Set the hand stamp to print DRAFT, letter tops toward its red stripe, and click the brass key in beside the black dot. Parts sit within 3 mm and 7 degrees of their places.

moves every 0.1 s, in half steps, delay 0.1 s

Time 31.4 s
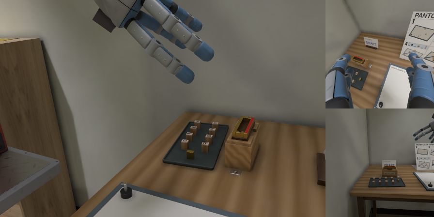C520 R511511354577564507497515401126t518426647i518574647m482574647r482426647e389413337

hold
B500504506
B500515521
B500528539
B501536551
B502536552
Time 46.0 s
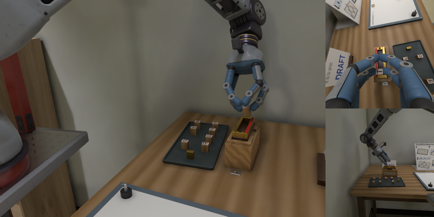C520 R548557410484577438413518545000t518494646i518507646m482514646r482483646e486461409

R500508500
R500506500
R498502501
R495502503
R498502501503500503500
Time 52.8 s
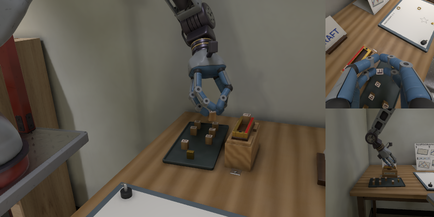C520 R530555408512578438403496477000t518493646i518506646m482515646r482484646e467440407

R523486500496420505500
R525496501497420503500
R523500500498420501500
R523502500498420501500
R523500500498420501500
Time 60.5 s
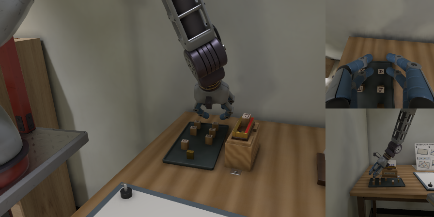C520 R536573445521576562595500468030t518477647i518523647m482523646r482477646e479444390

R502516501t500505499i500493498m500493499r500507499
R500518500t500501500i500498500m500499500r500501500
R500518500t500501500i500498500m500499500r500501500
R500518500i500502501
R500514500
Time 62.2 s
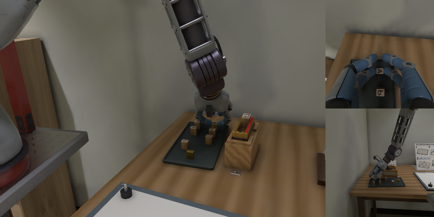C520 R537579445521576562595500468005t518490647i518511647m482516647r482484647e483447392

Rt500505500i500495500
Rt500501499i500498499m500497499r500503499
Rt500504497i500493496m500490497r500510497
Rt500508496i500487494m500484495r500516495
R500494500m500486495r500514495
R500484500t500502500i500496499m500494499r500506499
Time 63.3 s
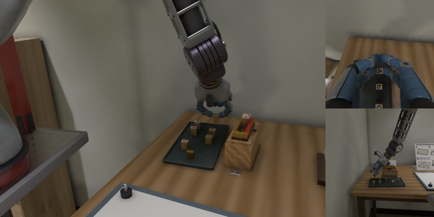C520 R537569442523575562594499467000t518494646i518507646m482515647r482485647e477441388

R518432428496506491500
R519440422495508488500
R520452420495508488500
R521472423494508490500
R520492427494506490500
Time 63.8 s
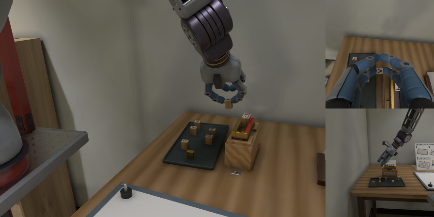C520 R542553423533574558592489462000t518494646i518507646m482515647r482485647e466430376

R517504438496506493500
R511510451495506495500
R508510469497504495500
R504508485
hold
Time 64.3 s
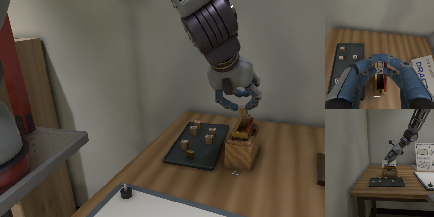C520 R547553408541574553589482458000t518494646i518507646m482515647r482485647e466430370

R500500500
hold
hold
R504502499501498504500
R505506497502496509500
R503512497502498507500
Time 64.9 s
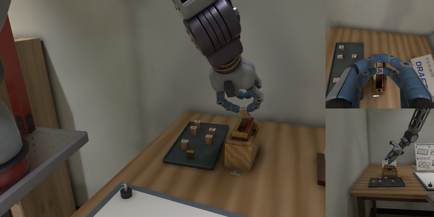C520 R547554408539575554589483458000t518494646i518507646m482515647r482485647e466430370

R501514498
R500514500
R500512500
R499508502
R499506502
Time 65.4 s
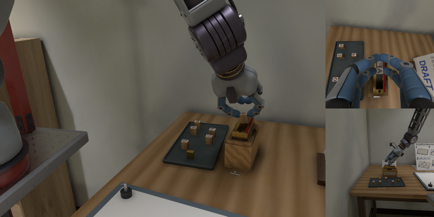C520 R547557407537575555590485459000t518494646i518507646m482515647r482485647e470432370

R498502501
R496502501
R498502501503500505500
R504506501508500510500
R509510498512500516500
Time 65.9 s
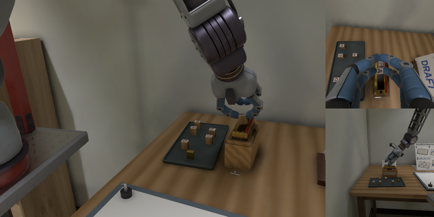C520 R547558408536575556590488458000t518494646i518507646m482515647r482485647e470433370

R510512494514500518500
R507508496509500513500
hold
hold
R500502500
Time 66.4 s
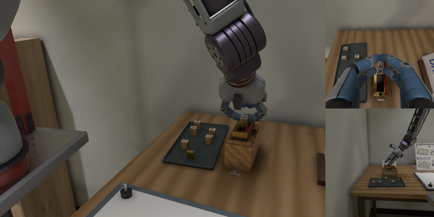C520 R548560407528574561591500458000t518494646i518507646m482515647r482485647e475436367

hold
R500500500499500502500i500497499m500494498
R502502499503498505500t500497500i500502500m500497499r500503499
R504502499504498507500t500489500i500510500m500503499r500497499
Rt500484501i500516501m500508500r500493500
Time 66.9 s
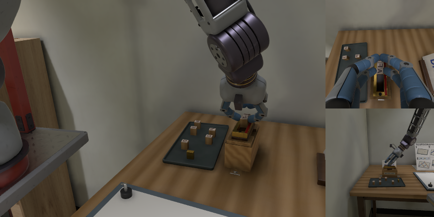C520 R549560407526574562591503458000t518492646i518508646m482515647r482484647e476437367

Rt500486501m500508500r500493500
R500494500t500493500
R500486500
R499480502
R496476505
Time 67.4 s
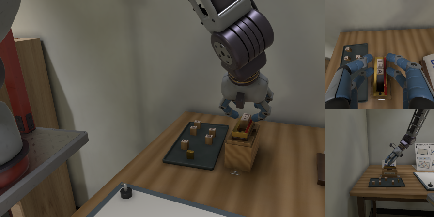C520 R549558407525574563591504459030t518477646i518523647m482523647r482477647e475436367

R489478518
R478484534
R469492554498498499500
R461498566496496499500
R456504577496496499500
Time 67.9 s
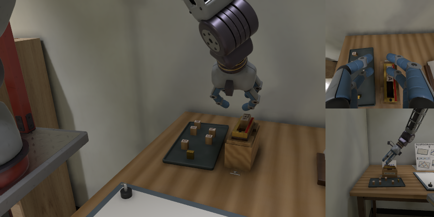C520 R543554416525574562591504459030t518477646i518523647m482523647r482477647e471433370

R451512582498496499500
R450524586499496498500
R450538584497496497500
R454548577496496499500
R459552568498496499500
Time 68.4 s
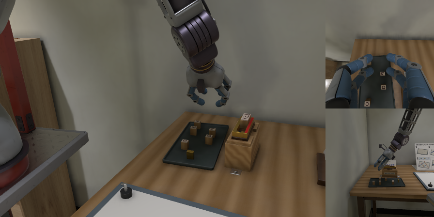C520 R531560438524576561593501463030t518477646i518523647m482523647r482477647e467432383

R466552555498496499500
R474548541
R487538524
R495526511
R499512504
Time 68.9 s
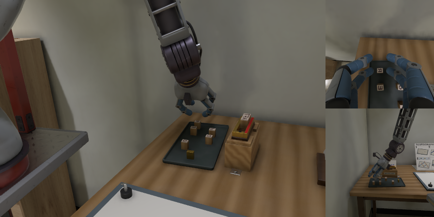C520 R524572449523577560593500465030t518477646i518523647m482523647r482477647e472439394

hold
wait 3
R500504500t500503500i500497500m500497500r500503500
R500510500t500503499i500494498m500495499r500506498
R499516502t500501500i500498500m500499500r500502500
R499518502t500501500i500498500m500499500r500502500
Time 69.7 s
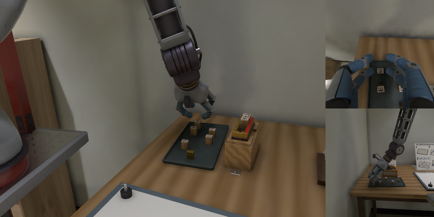C520 R524575450523576560593500464024t518480646i518520646m482520646r482480646e474441396

R499518502t500504499i500494498m500494498r500507498
R500516500t500500501i500500501m500499500r500501500
R500512500t500500501i500501500r500499500
R500510500r500496501
hold
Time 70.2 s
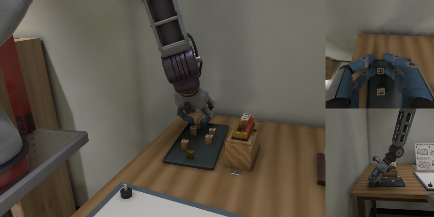C520 R524579450523576560594500465022t518480647i518518647m482519646r482483646e476443397

Ri500501500
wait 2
Rt500504499i500497500m500497500r500503500
Rt500506499i500496500m500496500r500504500
Rt500506500i500496500r500504500
Rt500504500i500496500m500496500r500504500
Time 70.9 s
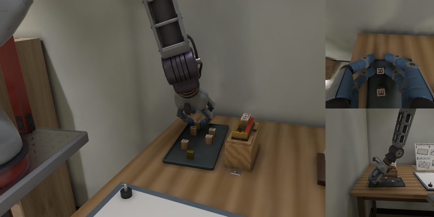C520 R524579450523576560594500465018t518484646i518518646m482518646r482482646e477444397

Rt500504500i500496500m500496500r500505500
Rt500505500i500496500m500501500r500499500
Ri500496500m500501500r500499500
Rt500504500i500496500
Rt500505500i500495500
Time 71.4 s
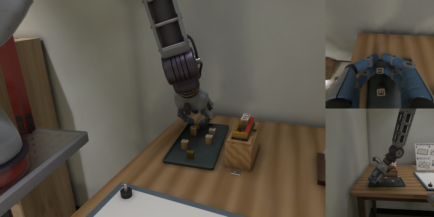C520 R524579450523576560594500465005t518491646i518512646m482517647r482484647e477444397

Ri500495500
Ri500495500
Ri500498499m500497499r500503499
R500494500t500504498i500494497m500493498r500507498
R500484500
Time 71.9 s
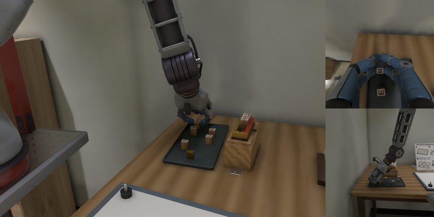C520 R524579450523576560594500465000t518495647i518508647m482516646r482484647e476443397

R501468496501500498500
R505452489i500495498
R513438476499500498500
R519432460497502495500
R526430443498504493500
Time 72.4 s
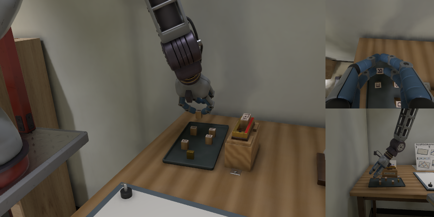C520 R526568446524576560593498464000t518495647i518508646m482515646r482485647e471437392

R531432432498504491500
R536440423496504491500i500496498
R539452417496504491500
R540468415496504491500
R540486415496506491500t500503498
